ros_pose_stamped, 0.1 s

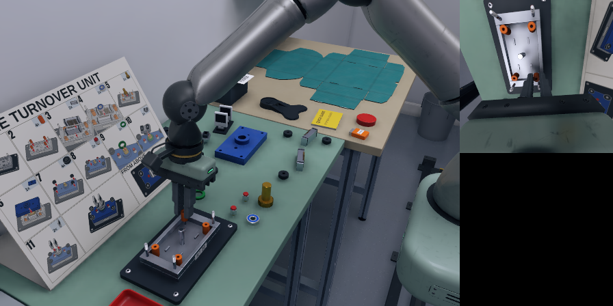R 536 287 919, -1 11 -99, 100 0 -1, 12. Base. Camera 157 808 1467, 39 -74 -54, -88 -48 1
pose: {position: {x: 0.5359, y: 0.2870, z: 0.9191}, orientation: {x: -0.707, y: -0.705, z: -0.036, w: 0.041}}
gripper: {position: 0.0121}
base: {forward: 0.0000, left: 0.0000, turn_left: 0.000}

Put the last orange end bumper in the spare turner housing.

pose: {position: {x: 0.5359, y: 0.2870, z: 0.9101}, orientation: {x: -0.707, y: -0.705, z: -0.037, w: 0.040}}
gripper: {position: 0.0004}
base: {forward: 0.0000, left: -0.0002, turn_left: 0.000}
